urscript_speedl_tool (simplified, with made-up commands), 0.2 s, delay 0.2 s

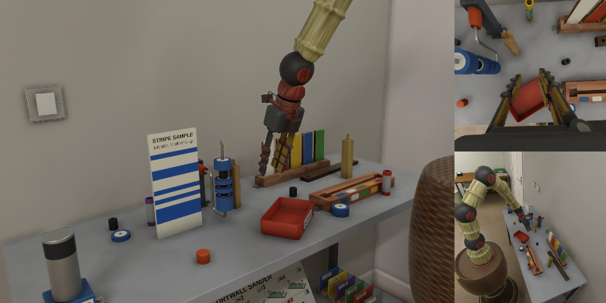R 109 295 968, -20 94 29, 83 0 56, 42. Camera 442, -1 25 97, 100 4 0

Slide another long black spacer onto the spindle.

speedl(in_tool([0.037, 0.184, 0.118, -0.14, -0.04, 0.42]), a=5)
rq_move(173)
